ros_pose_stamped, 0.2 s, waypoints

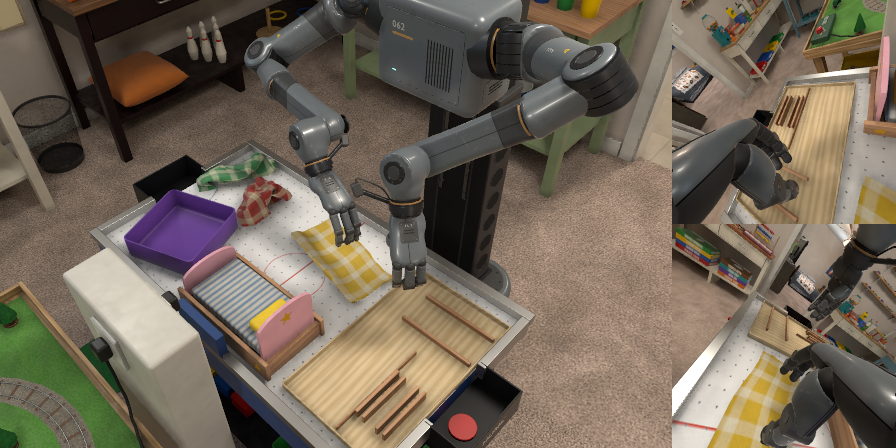R 421 20 88, 1 4 -100, 30 95 5, 72, tips 17 2 124, 28 91 125, 6 91 125, -17 91 121. L 488 241 150, -13 -16 -98, -62 -76 21, 24, tips 17 -26 124, 25 -67 125, 6 -67 125, -14 -68 121. Base. Camera 1137 750 1070, -50 -52 -69, -70 72 -4
right_pose: {position: {x: 0.4214, y: 0.0203, z: 0.0883}, orientation: {x: 0.152, y: 0.988, z: 0.023, w: 0.003}}
right_gripper: {position: 0.0724}
right_thumb: {thumb_x: 0.0166, thumb_y: 0.0021, thumb_z: 0.1237}
right_index: {index_x: 0.0276, index_y: 0.0909, index_z: 0.1249}
right_middle: {middle_x: 0.0056, middle_y: 0.0911, middle_z: 0.1246}
right_ring: {ring_x: -0.0165, ring_y: 0.0910, ring_z: 0.1208}
left_pose: {position: {x: 0.4877, y: 0.2408, z: 0.1504}, orientation: {x: 0.937, y: -0.333, z: -0.036, w: 0.097}}
left_gripper: {position: 0.0243}
left_thumb: {thumb_x: 0.0167, thumb_y: -0.0264, thumb_z: 0.1238}
left_index: {index_x: 0.0253, index_y: -0.0669, index_z: 0.1247}
left_middle: {middle_x: 0.0056, middle_y: -0.0674, middle_z: 0.1246}
left_ring: {ring_x: -0.0144, ring_y: -0.0678, ring_z: 0.1211}
base: {forward: 0.0000, left: 0.0000, turn_left: 0.000}

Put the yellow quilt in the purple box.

right_pose: {position: {x: 0.4199, y: 0.0303, z: 0.0534}, orientation: {x: 0.105, y: 0.994, z: 0.006, w: -0.004}}
right_gripper: {position: 0.0720}
right_thumb: {thumb_x: 0.0173, thumb_y: 0.0025, thumb_z: 0.1236}
right_index: {index_x: 0.0272, index_y: 0.0905, index_z: 0.1248}
right_middle: {middle_x: 0.0056, middle_y: 0.0916, middle_z: 0.1245}
right_ring: {ring_x: -0.0162, ring_y: 0.0917, ring_z: 0.1207}
left_pose: {position: {x: 0.4883, y: 0.2410, z: 0.1506}, orientation: {x: 0.937, y: -0.333, z: -0.036, w: 0.097}}
left_gripper: {position: 0.0246}
left_thumb: {thumb_x: 0.0166, thumb_y: -0.0265, thumb_z: 0.1238}
left_index: {index_x: 0.0255, index_y: -0.0667, index_z: 0.1246}
left_middle: {middle_x: 0.0056, middle_y: -0.0678, middle_z: 0.1245}
left_ring: {ring_x: -0.0148, ring_y: -0.0676, ring_z: 0.1211}
base: {forward: -0.0001, left: 0.0000, turn_left: 0.000}
